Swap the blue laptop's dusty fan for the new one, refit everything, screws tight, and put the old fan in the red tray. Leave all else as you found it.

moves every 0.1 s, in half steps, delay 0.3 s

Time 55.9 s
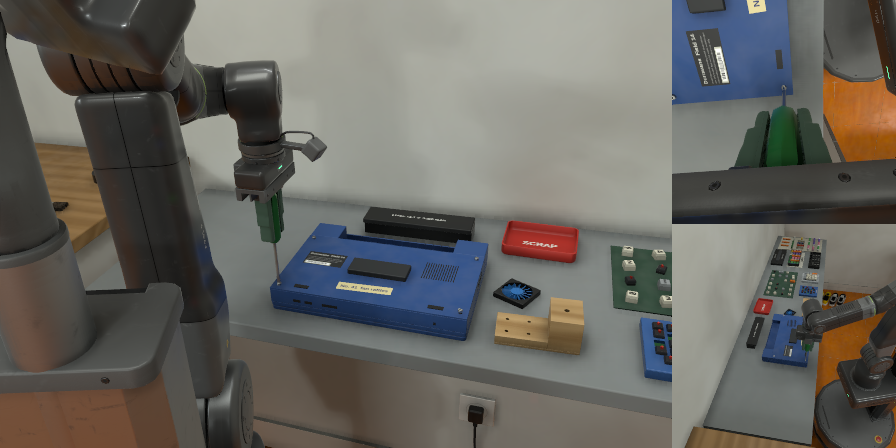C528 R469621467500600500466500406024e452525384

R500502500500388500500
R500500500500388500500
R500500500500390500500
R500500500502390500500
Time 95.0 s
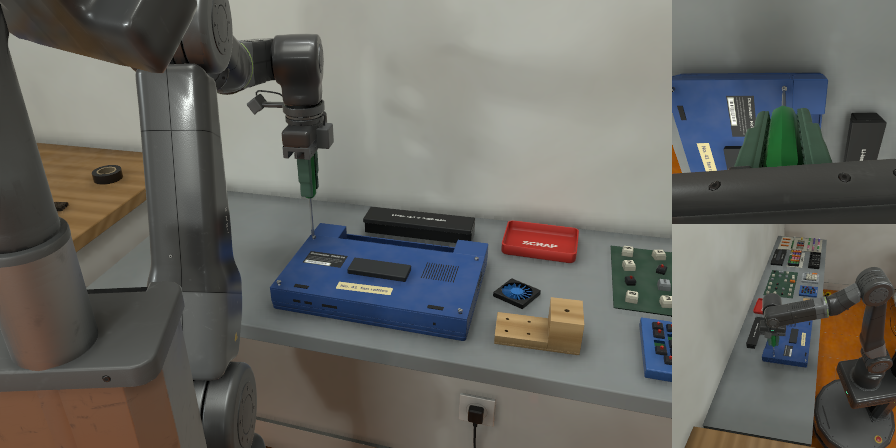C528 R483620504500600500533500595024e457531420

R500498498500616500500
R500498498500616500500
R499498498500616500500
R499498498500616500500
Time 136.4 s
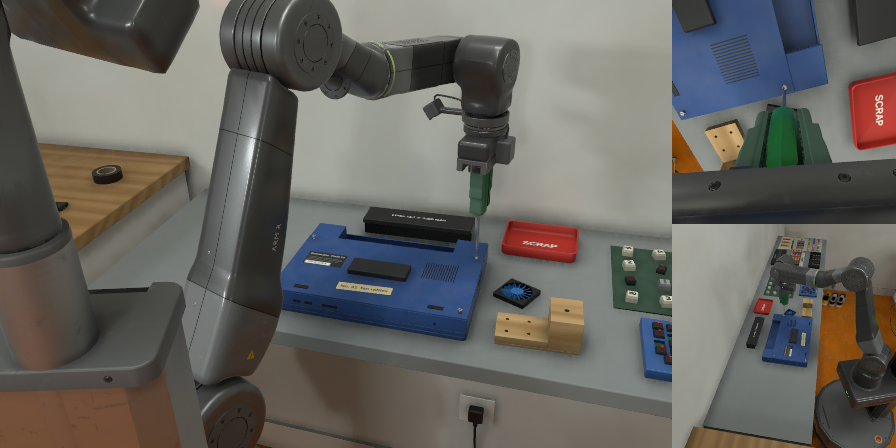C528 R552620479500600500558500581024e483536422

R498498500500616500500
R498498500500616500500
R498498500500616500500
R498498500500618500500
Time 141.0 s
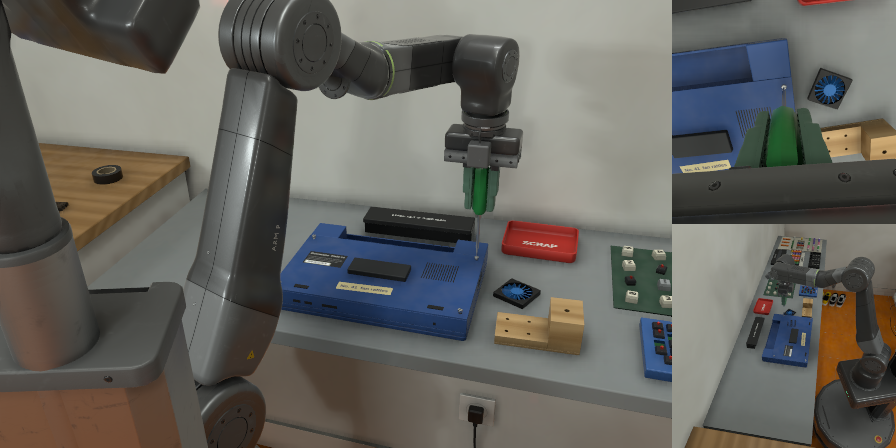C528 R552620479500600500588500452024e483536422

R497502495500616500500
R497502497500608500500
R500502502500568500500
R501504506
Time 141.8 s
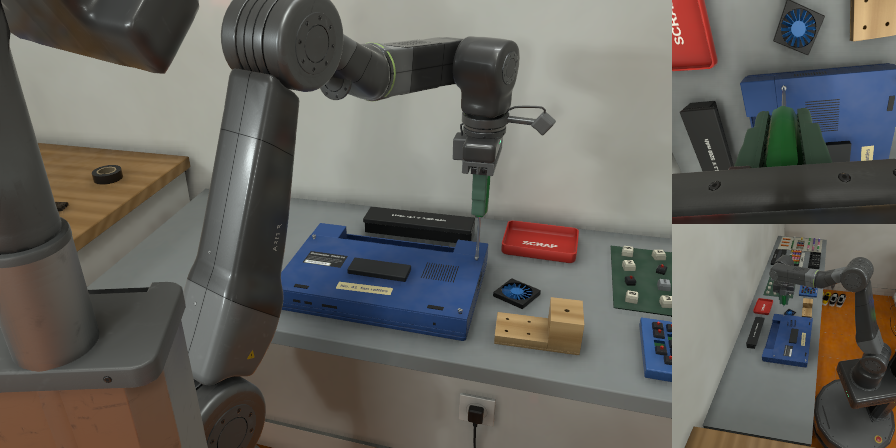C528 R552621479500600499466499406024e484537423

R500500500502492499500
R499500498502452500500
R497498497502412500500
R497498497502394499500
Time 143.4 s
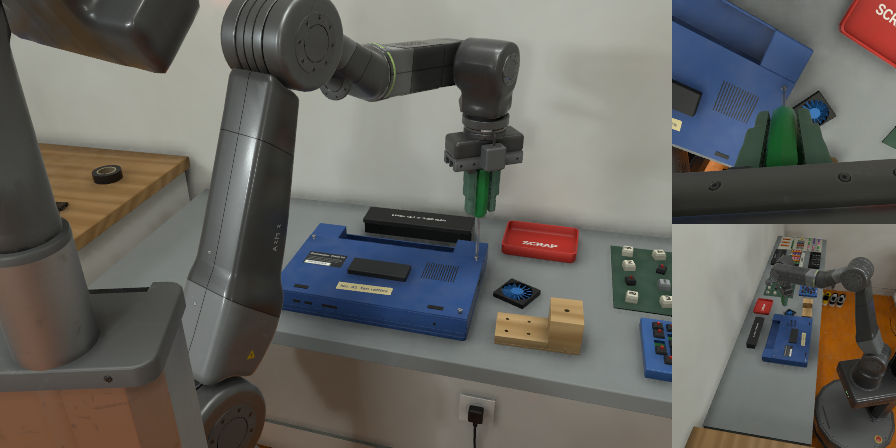C528 R552621479500600500595500532024e483537422

R499496498500402500500
R499494498500464500500
R497490497500532500500
R496490499498580500500
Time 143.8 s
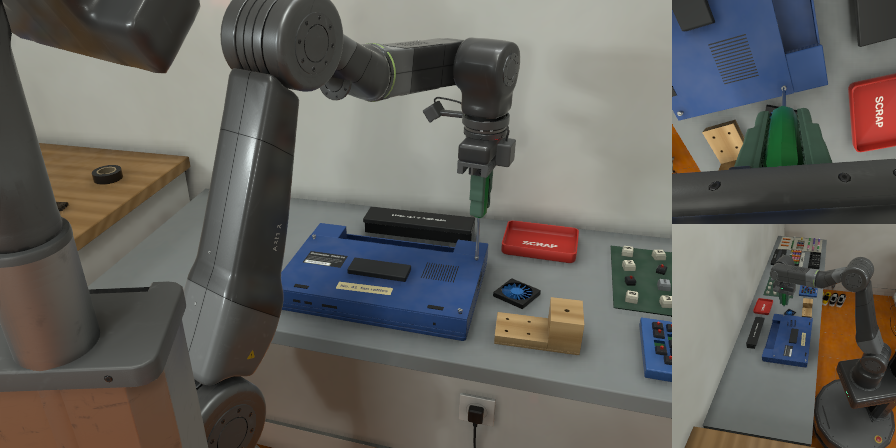C528 R552621479500600500539500592024e483537422

R498494500498606500500
R498498500500614500500
R499498498500616498500
R497498497500616498500
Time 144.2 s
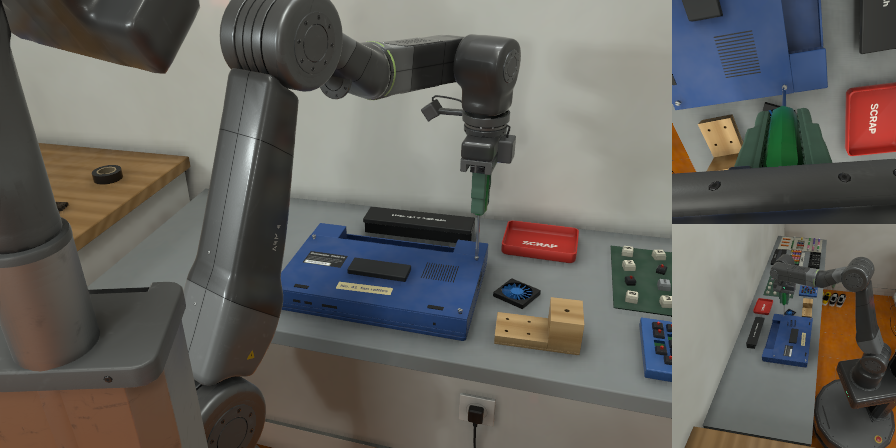C528 R552620479499600500540500592024e483536422

R496498499500616500500
R498498500500616500500
R498498500500616500500
R496498499500616500500
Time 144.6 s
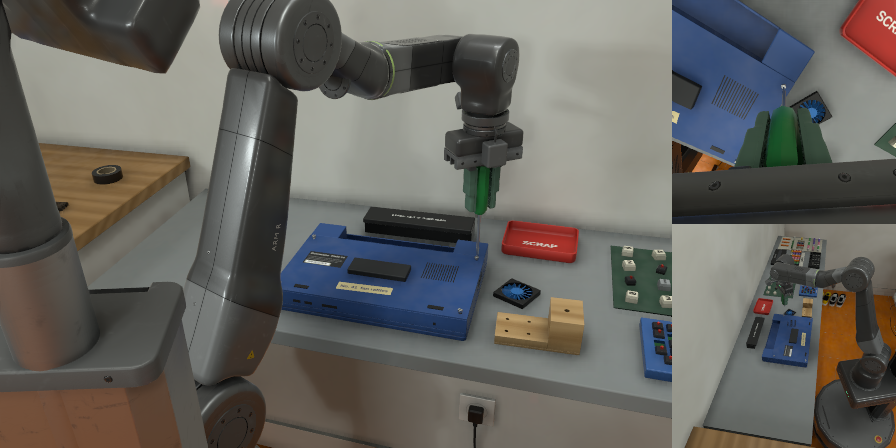C528 R552620479500600500599500517024e483536422

R498498500500616500500
R499500498500618500500
R499500496500618500500
R497500495500616498500
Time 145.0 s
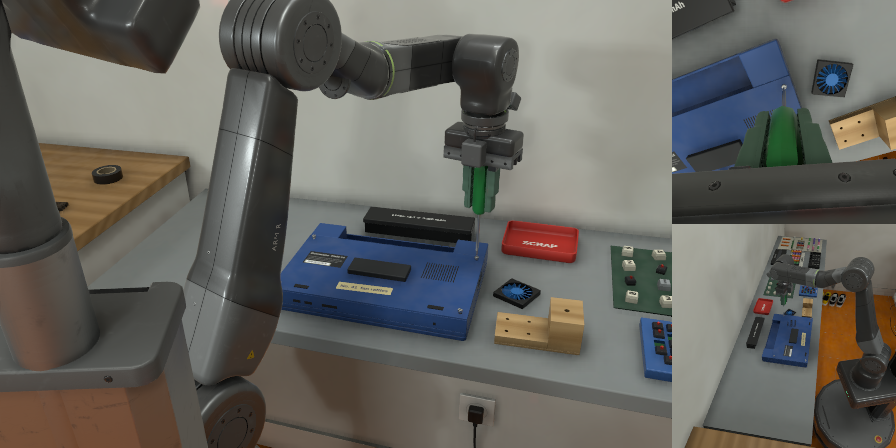C528 R552620479500600500575500434024e483536422

R497502497500608498500
R500504502500566500500
R503504507502522500500
R501504506
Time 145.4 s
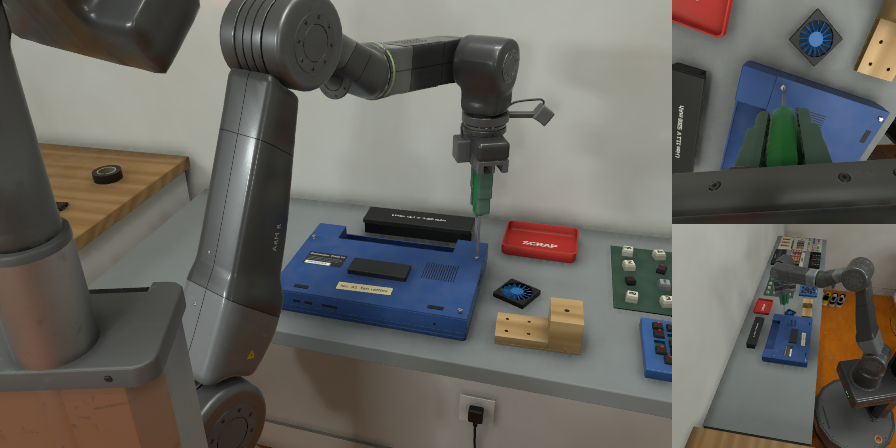C528 R552620478500600499495500400024e483536422

hold
R498500501502500499500
hold
hold
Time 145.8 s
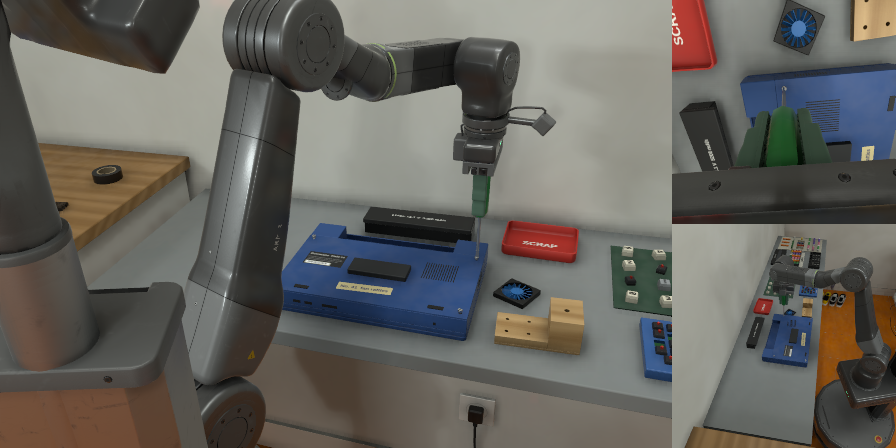C528 R553621479499600499466499406024e484537423

R498500500502452500500
R497500497502406500500
R497498497502390500500
R497498497502390500500
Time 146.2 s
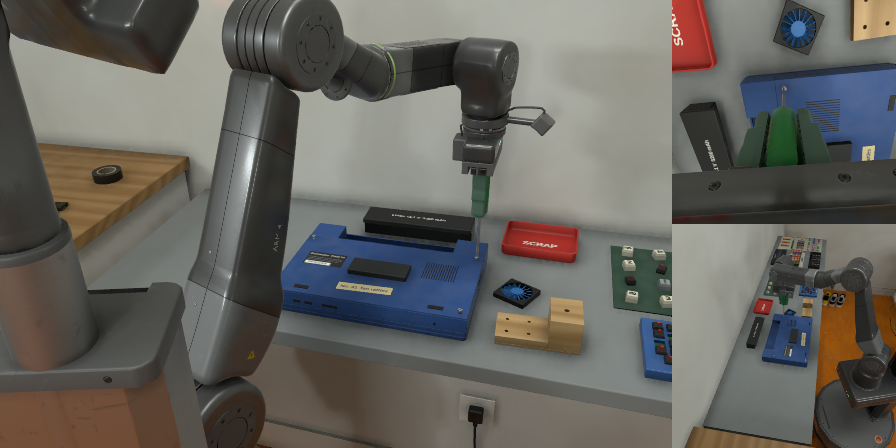C528 R552621479500600499465499406024e484537423

R497498497500390500500
R496498499500390500500
R498498500500390500500
R499498498500390500500
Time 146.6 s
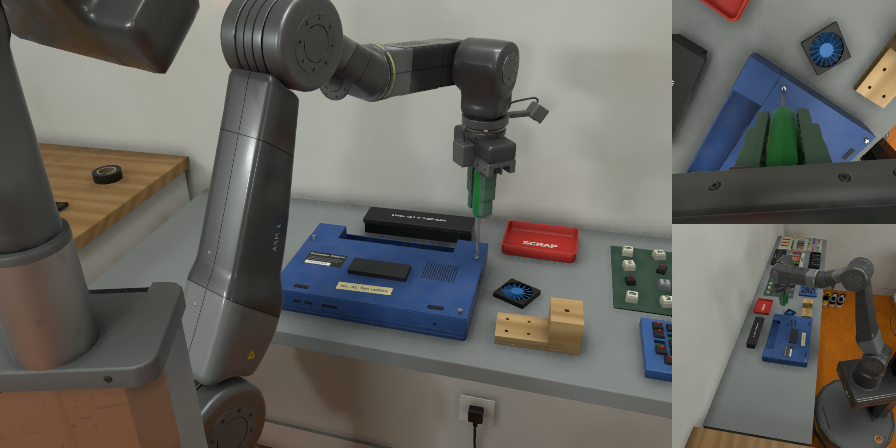C528 R552621479500600500541500409024e483537422

R499498498502392500500
R499498498500392500500
R498498500500390500500
R498498500500390500500
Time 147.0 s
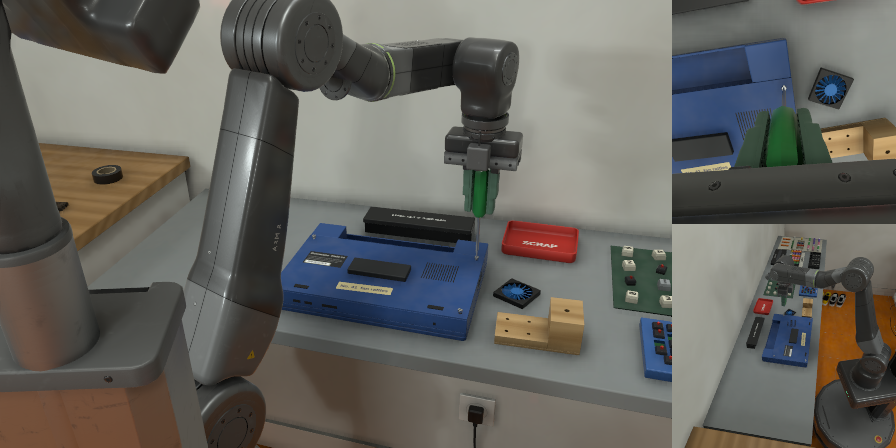C528 R552621479500600500596500471024e483537422

R499498498500392500500
R499498498500392500500
R499498498500390500500
R499496498500402500500
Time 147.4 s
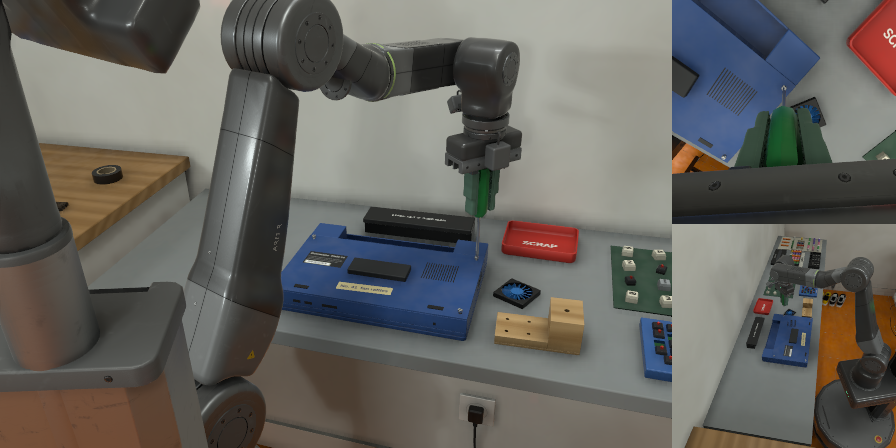C528 R552621479500600500586500551024e483537422

R497494497500462500500
R497490497500532500500
R497492497500580500500
R498494500500606500500
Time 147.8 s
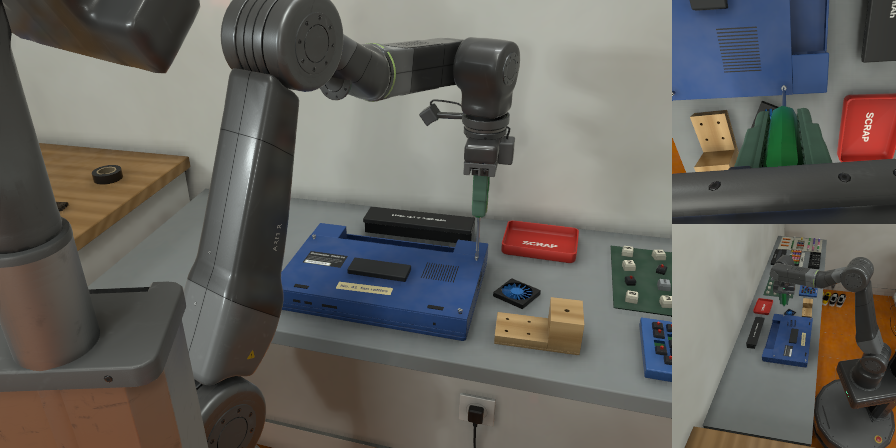C528 R553621479500600500523500597024e483537422

R498496500500614500500
R498498500500616500500
R496498499500616500500
R496498499500616500500
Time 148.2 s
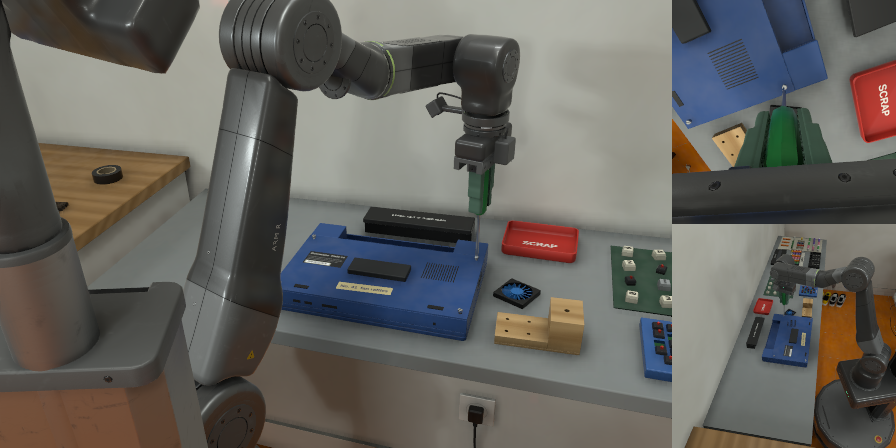C528 R552620479500600500567500574024e483536422

R499498498500616500500
R499498498500616500500
R498498500500616500500
R498498500500616500500
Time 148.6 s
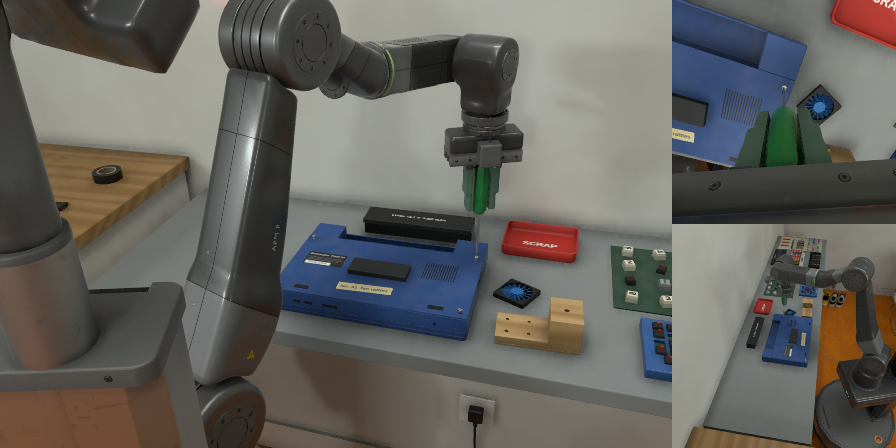C528 R552620479500600500600500495024e483536422

R499500498500616500500
R499500496500618500500
R497502495500618500500
R497502497500608500500
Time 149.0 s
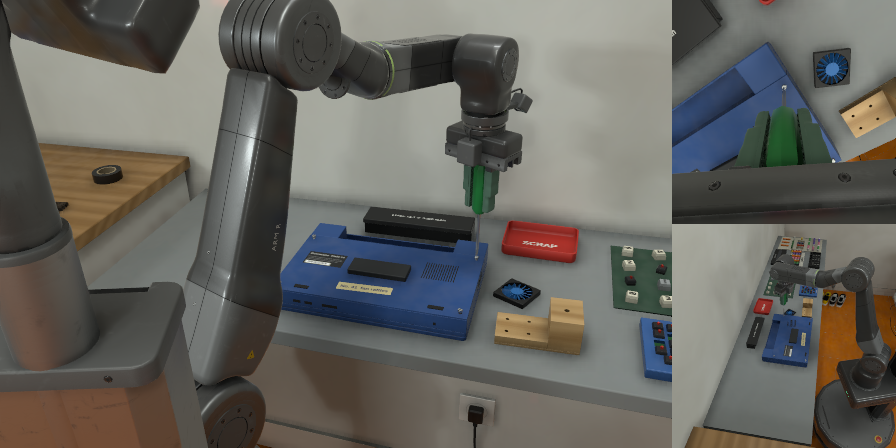C528 R552620479500600500559500419024e483536422

R499502504500566500500
R501504506500522498500
R499504504
R500500502502500500500
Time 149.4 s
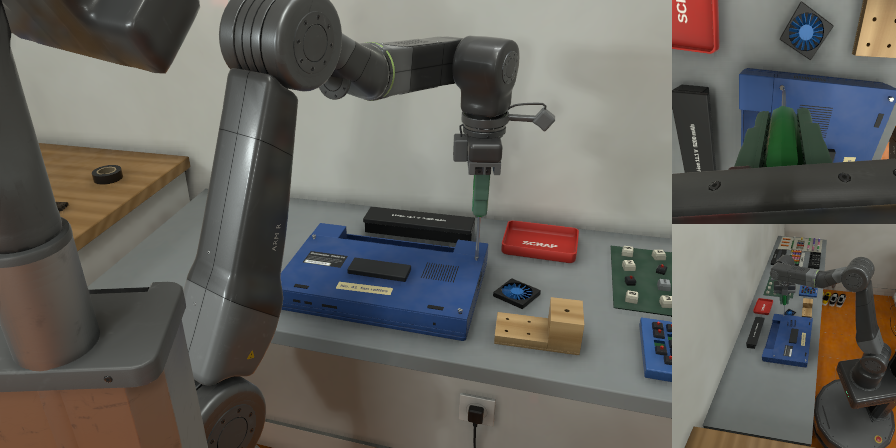C528 R552620478500600500476500403024e483536422

hold
hold
R496500499502454499500
R497498497502406499500
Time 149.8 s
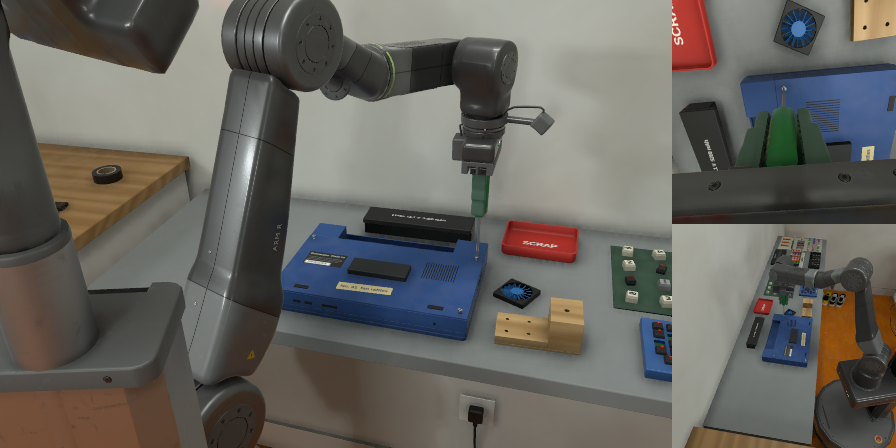C528 R552621479500600499466499406024e484537423

R497498497502390500500
R497498497502390500500
R497498497500392500500
R497498497500392500500
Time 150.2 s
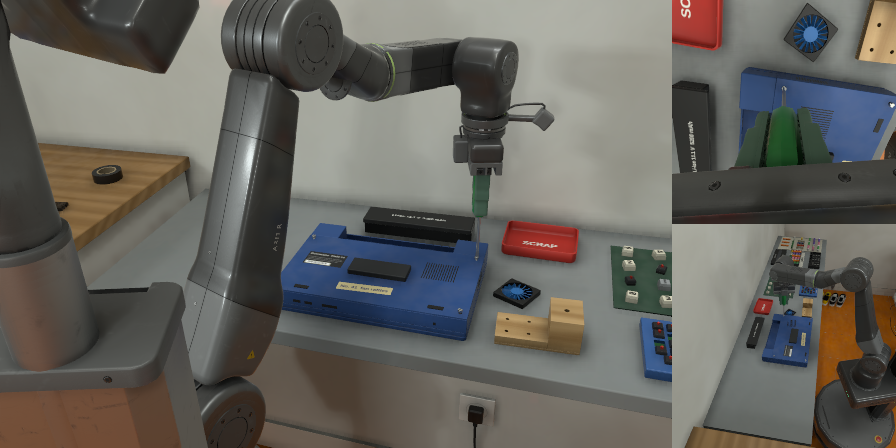C528 R552621479500600499490499401024e483537423

R499498498500390500500
R499498498500390500500
R498498500500390500500
R498498500500390500500
